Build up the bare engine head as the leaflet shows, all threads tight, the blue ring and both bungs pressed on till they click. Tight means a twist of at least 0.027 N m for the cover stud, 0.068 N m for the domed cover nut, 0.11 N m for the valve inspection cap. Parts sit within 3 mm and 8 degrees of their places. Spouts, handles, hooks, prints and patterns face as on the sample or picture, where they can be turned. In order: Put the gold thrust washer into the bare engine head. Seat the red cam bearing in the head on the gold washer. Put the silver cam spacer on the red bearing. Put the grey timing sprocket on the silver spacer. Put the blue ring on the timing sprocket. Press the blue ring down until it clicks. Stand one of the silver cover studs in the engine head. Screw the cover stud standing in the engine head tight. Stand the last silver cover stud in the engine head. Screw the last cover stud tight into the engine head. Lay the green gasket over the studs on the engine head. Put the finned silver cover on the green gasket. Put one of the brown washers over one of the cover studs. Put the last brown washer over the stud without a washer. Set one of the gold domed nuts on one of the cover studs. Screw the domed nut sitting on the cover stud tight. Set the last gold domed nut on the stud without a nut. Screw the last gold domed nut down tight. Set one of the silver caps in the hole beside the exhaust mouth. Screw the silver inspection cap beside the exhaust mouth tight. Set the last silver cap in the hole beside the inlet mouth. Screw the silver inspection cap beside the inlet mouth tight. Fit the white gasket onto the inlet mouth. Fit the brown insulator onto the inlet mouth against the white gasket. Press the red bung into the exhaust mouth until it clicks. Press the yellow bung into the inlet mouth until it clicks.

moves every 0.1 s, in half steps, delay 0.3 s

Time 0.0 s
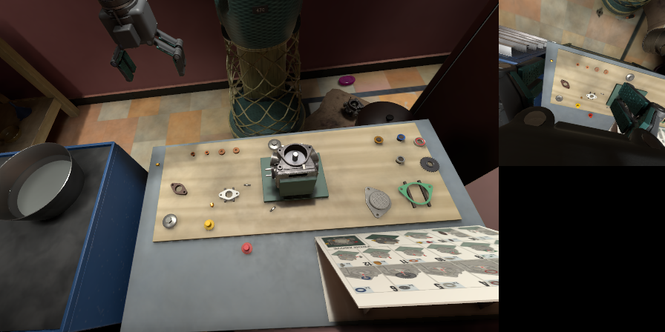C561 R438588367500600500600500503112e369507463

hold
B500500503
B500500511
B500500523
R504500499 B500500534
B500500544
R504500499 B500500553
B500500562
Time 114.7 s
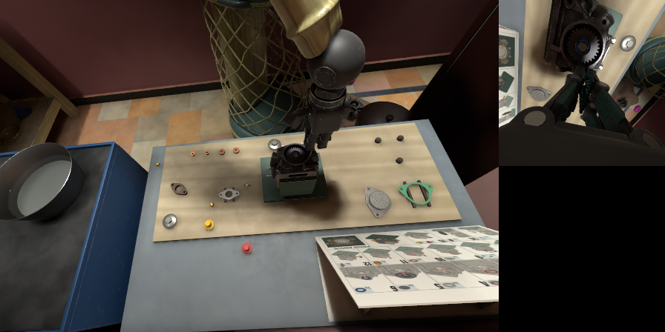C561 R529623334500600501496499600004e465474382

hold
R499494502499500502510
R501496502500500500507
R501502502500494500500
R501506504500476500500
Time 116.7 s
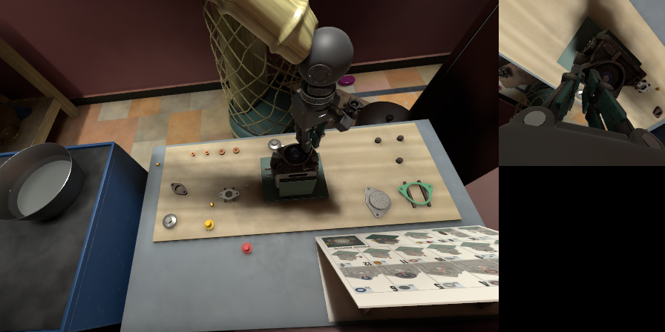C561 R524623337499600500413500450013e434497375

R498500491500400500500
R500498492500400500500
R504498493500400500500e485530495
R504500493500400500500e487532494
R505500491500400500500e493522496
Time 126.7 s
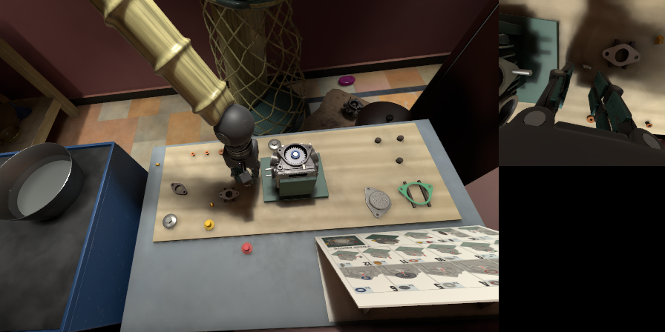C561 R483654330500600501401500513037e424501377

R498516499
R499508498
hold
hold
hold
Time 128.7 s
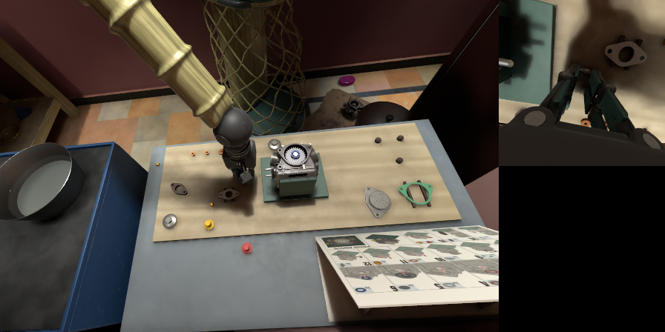C561 R480658333499600501400499501020e423505376

R493508508502492501500
R499506502
hold
hold
hold
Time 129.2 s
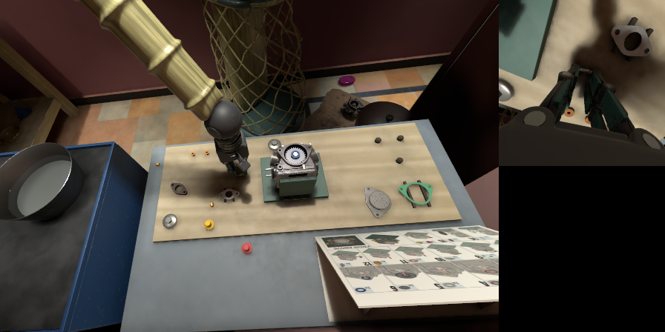C561 R476659339499600501402500478020e418504379

hold
hold
R498500499
hold
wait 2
R500500500499500502510
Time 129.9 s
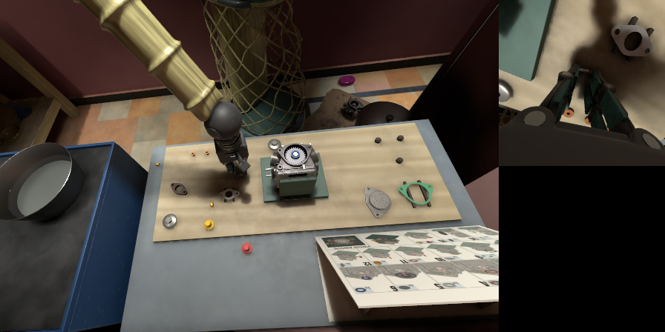C561 R475660339500600501402500478020e417504379

R500500500499500502508
R502498501500500500500
hold
R499494502
R499482502
R501478502
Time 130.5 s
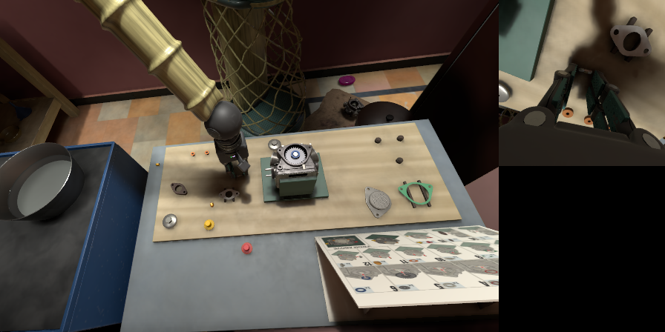C561 R475660339499600501402499478028e418504379

hold
hold
hold
hold
hold
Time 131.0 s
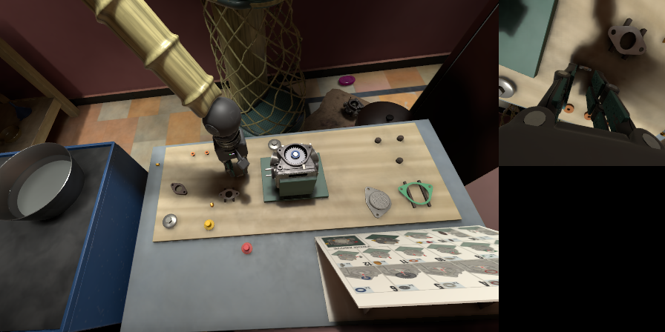C561 R475657339499600501402499478028e418502380

R502496501500508500500
R502494499500520500500
R503492497500538500500
R506492495498552499500
R508492494498558499500
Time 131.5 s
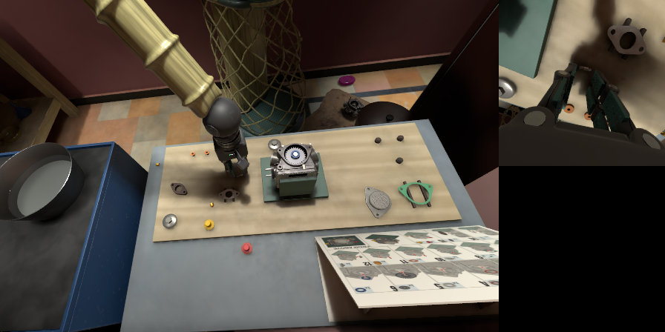C561 R475657339499600501402499480028e418502380

R508492494500562500500
R509494497500564500500
R509494497500564500500
R511492497500564500500
R513492498500564500500
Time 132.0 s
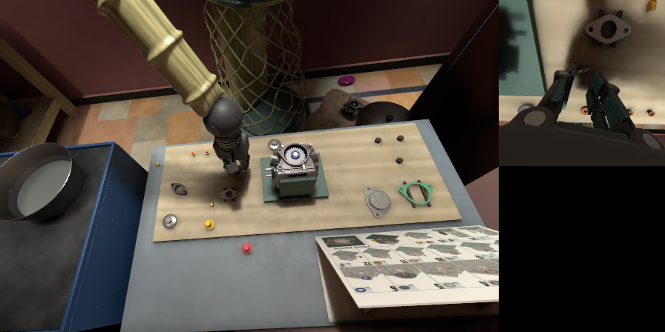C561 R477655337500600501404500527028e424498379

R513492500500562500500
R511494497500562500500
R511498499500560500500
R511500499500556500500
R508500500500542500500
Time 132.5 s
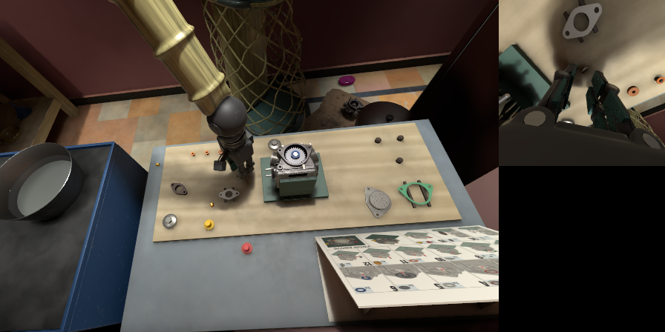C561 R479653336500600500437500577028e435492378

R504500499500528500500
R502500501500514500500
hold
hold
hold
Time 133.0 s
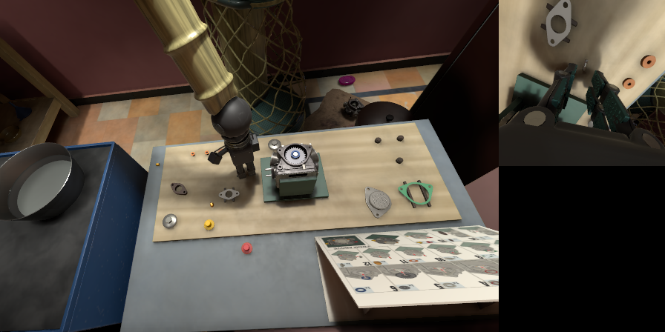C561 R482653336500600500476500597028e445488376

R499504502500498500500
R499510502
R500520500500496500500
R502524501500494500500
R502522501500494500500
R499514502
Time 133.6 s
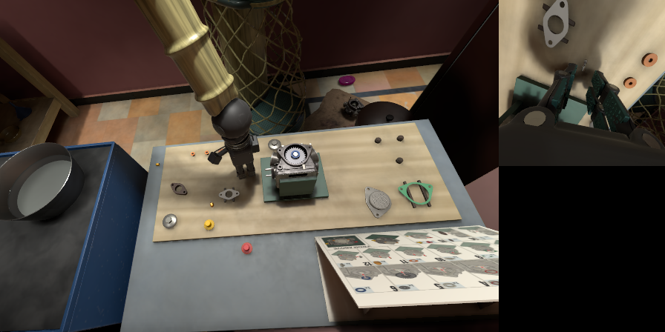C561 R482655336500600501477499597028e446489376

R499506502
hold
hold
R501504502500500500471
hold
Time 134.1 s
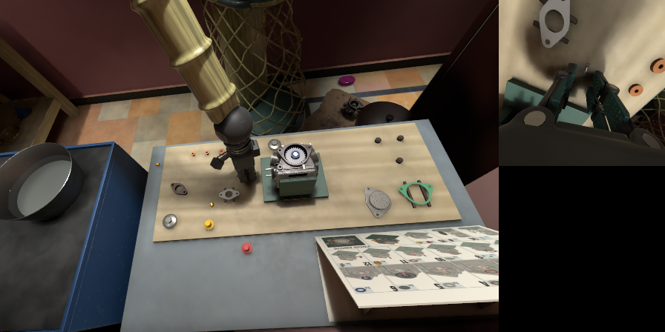C561 R482660335500600501474499597028e446493373

hold
R500502500
R500502500
hold
hold
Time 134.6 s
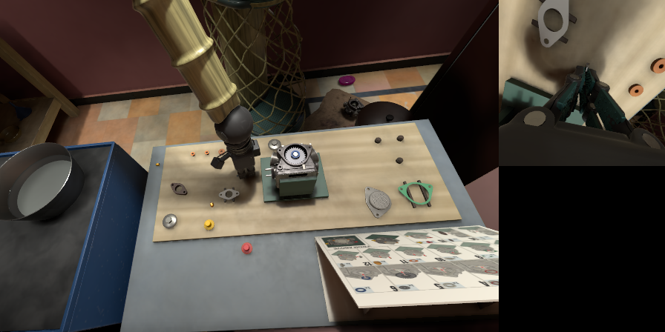C561 R482660336500600500474499597004e447493373

hold
R500496500
R500488500498500499500
R502472501493506496500
R506456502484514491500
R508452502477522485500
R509454505474528482500
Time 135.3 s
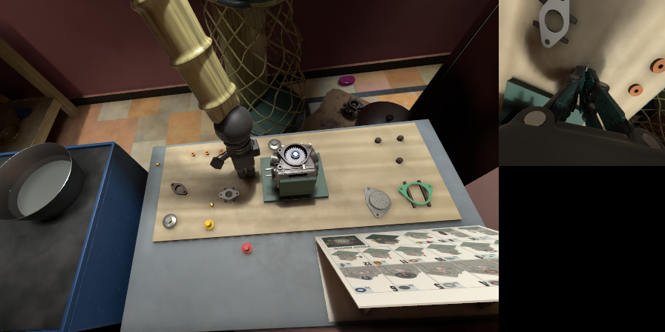C561 R482659335500600500474500597004e447492374

R513454506471532477500
R515452506467536471500
R515450506466538467500e600472521
R515448505466538461500e540482514
R511450503467536457500e492490506
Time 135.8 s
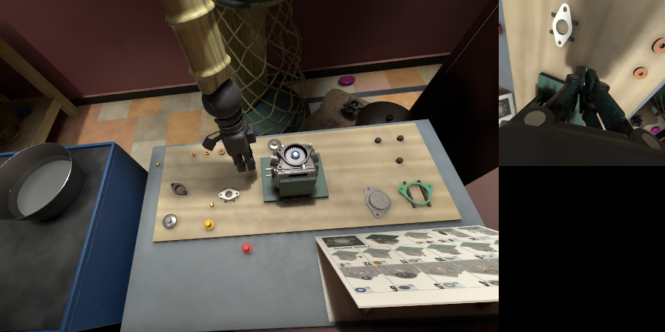C561 R483648336513597478497522597004e467475381

R515454505468534455500e454498499
R524452509468530453500e425510492
R528450510469528449500e403520488
R528452510472526446500e386536483
R528458510473522444500
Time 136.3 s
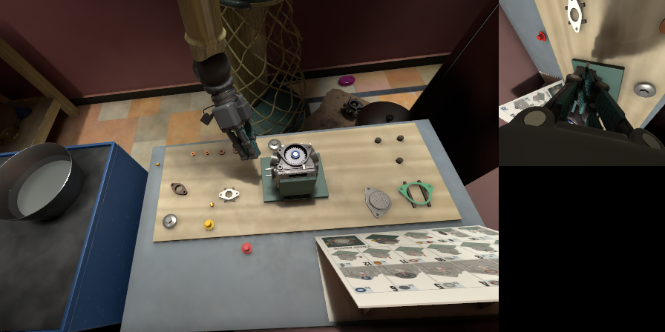C561 R487634337531577443541543580004e477470384

R533462508473518444500
R538464505473514442500e373592472
R544470500476510441500e381612473
R546484493477508443500e387632473
R540496485479504452500e407634476
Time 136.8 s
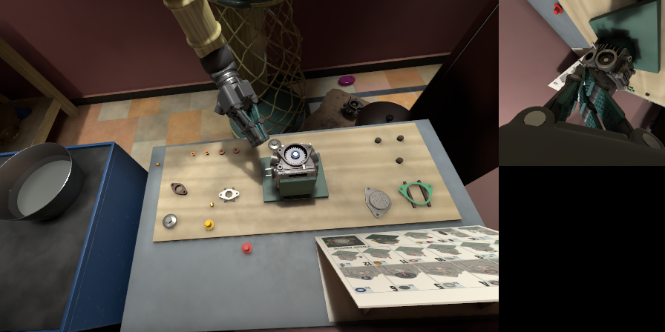C561 R495622340543540419577531556004e449480380

R528504483485502466500e436606485
R516504488491500481500
hold
R505498504499498498500
hold
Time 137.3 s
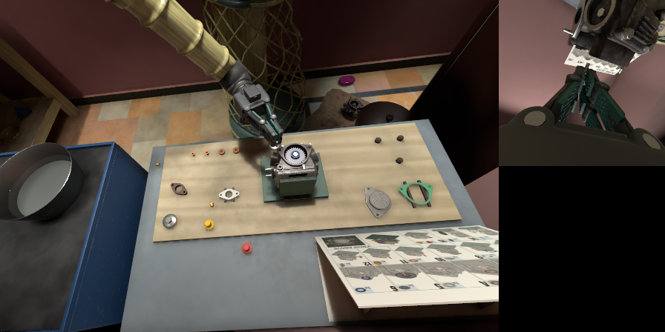C561 R505618337546504411589503546004e424509374

hold
hold
R501500498
hold
R499502498
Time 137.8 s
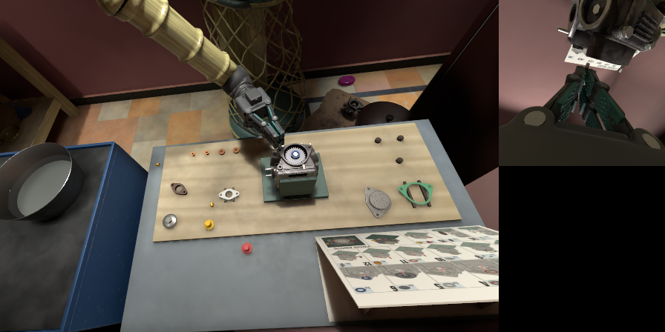C561 R506618337547500412588500547004e421513374

hold
hold
hold
R501502502
R500506500
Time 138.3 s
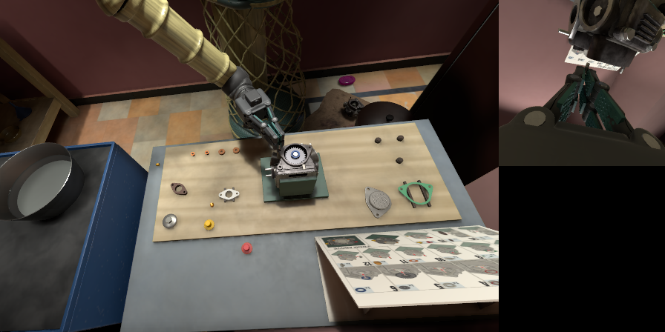C561 R506619336547500412588500547004e421513374

R500510500
R501512502
R501510502
R501506502
R499504502
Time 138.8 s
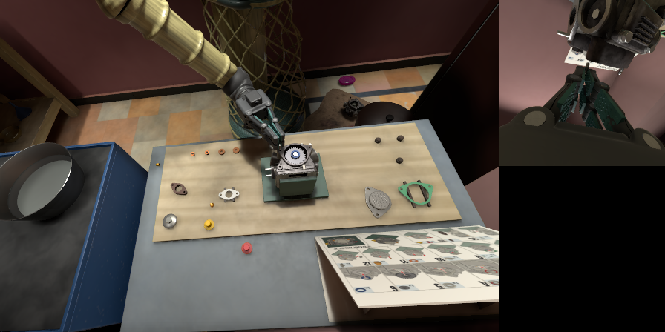C561 R506620336547500412588500547004e421515374

hold
hold
R500502500
R500500500
R500498500
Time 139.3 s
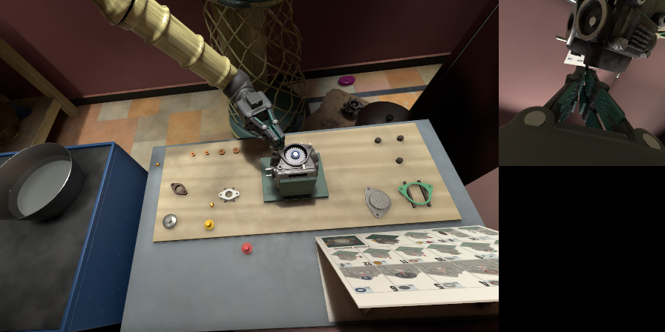C561 R506621337547500412588500547004e419518374

R500496500
hold
hold
R499496502498500499514
hold
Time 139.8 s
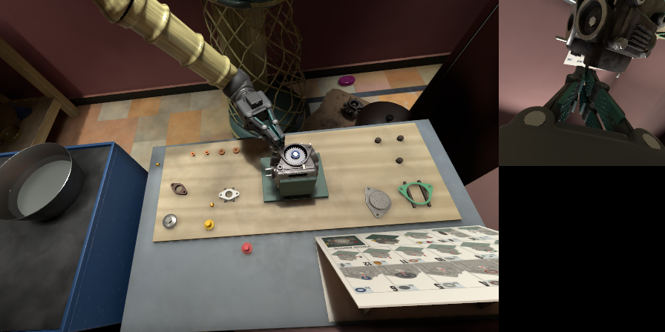C561 R506621337547501412588500547004e420516374

hold
R502498501
R501496502499500502500
R498494508501500504500
R496492513498500512500
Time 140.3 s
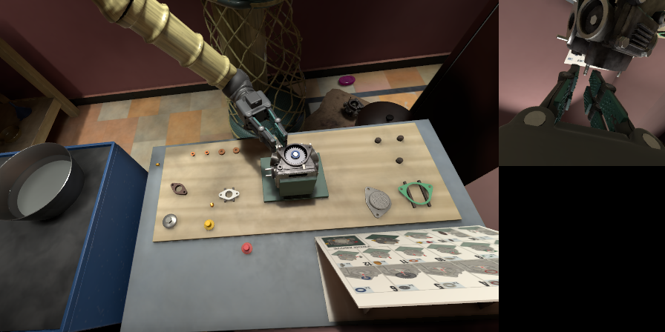C561 R506621337547500412588500547020e420516374

R494490515496500526500e547446497
R495490511496498543500
R500490506496496555500
R503492503494494561500e609406505
R501494502494490563500e620408511
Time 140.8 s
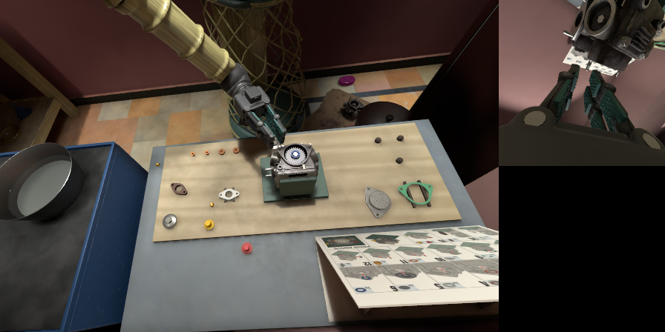C561 R504619339547506412587513548020e425510374

R502496501496488563500
R501494498496486563500e629418528
R502492499494484561500
R504494501497480560500e639434539
R502494501497478560500
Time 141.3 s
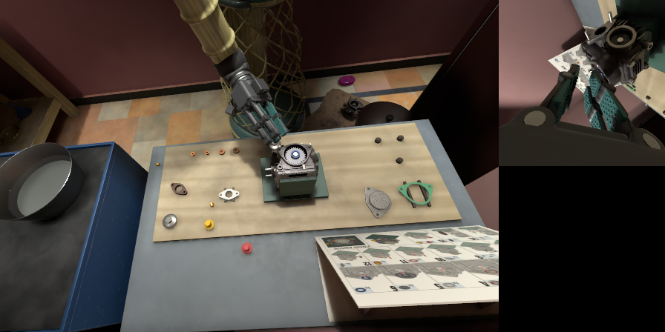C561 R504618339546528416561560553020e454485376

R502494499497476560500
R502494499497474558500e632462554
R502496499498470556500
R501496498499468554500
R501494498500466554500e609488555
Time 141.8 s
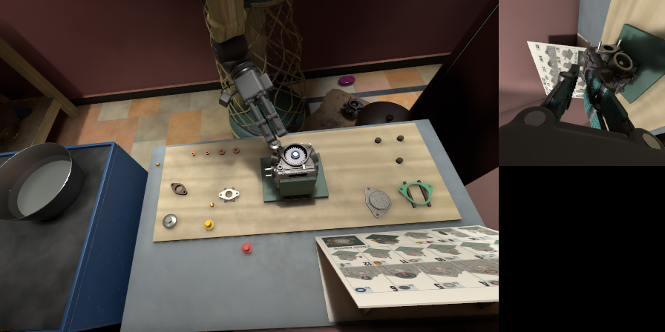C561 R505616339541549423508582557020e489469387

R501496498501464552500
R502496499500462550500
R501496498502460549500
R501496496503458547500e569504541
R501496496503458545500
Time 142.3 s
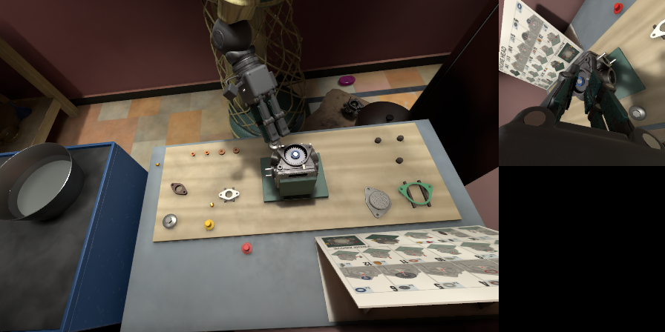C561 R505615338535568436450572549020e519464401

R503498497504456543500
R501496496506452542500
R499498496507450540500e528504519
R500500494508450536500
R501502496509450534500e526512510
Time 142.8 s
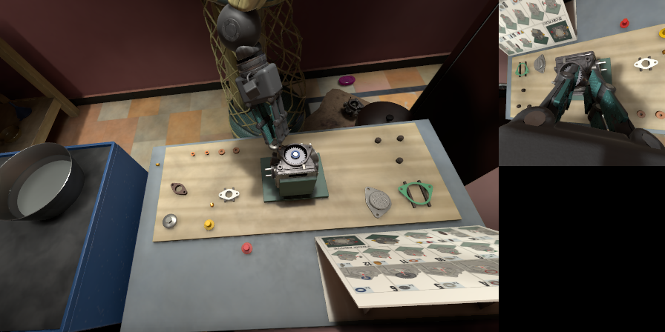C561 R505614337526583451411540521020e536465411

R501502496509448532500
R501502496512446531500e530522505
R501504498512446529500
R501504498513444527500e537532503
R501504498516444524500
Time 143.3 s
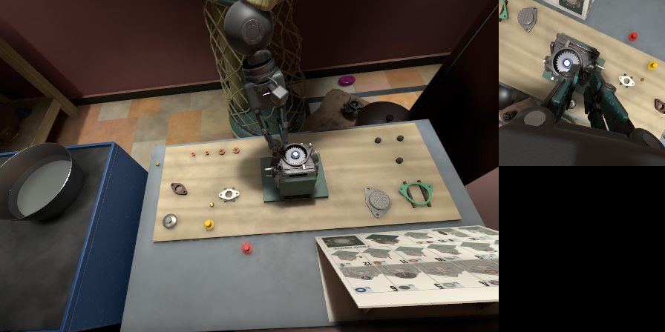C561 R505615336517593469404509475020e543467414

R501506498517442522500
R499506498517444520500e523532492
R498508499516446515500
R502508501516456511500e512526489
R502508501510470507500e512522493
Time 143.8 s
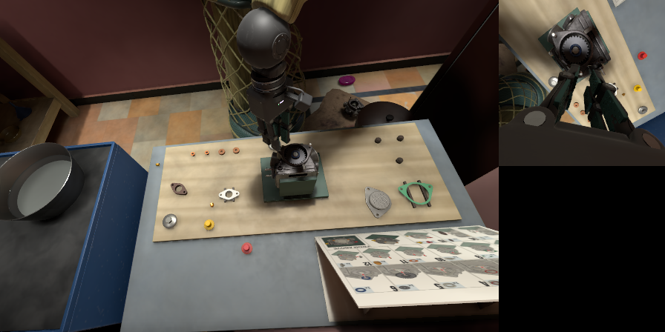C561 R505616335506599489430496429020e551475414

R500504500505484504500
hold
R499500502500498500500
hold
hold
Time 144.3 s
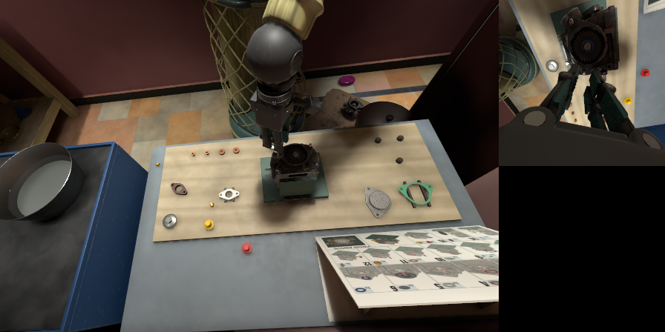C561 R505618335500600500454500411020e554481412

R502506501
R500514500
R500518500
R502518501
hold
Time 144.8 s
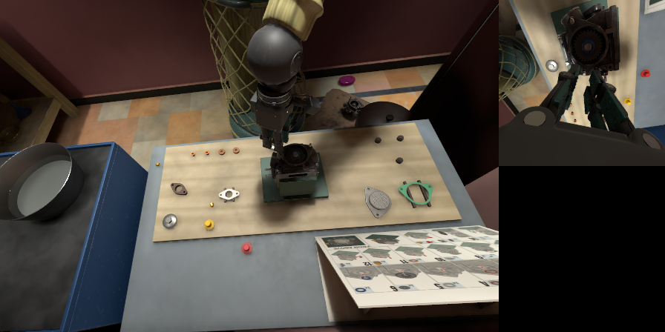C561 R505619335500600500455500411020e554481411

hold
hold
hold
R500500500500500500480
hold
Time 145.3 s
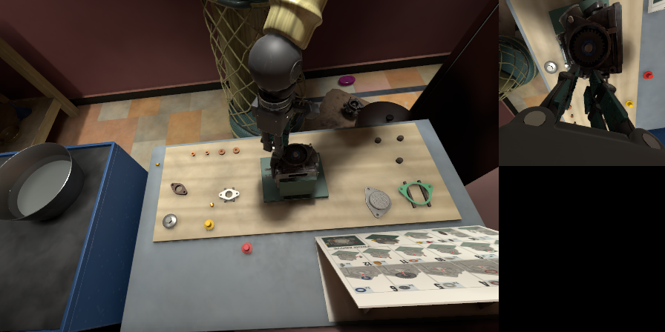C561 R505622335500600500455500411020e553483410

R498500499
hold
R499498502500504500500
R501498504500522500500
R503500505499544502500
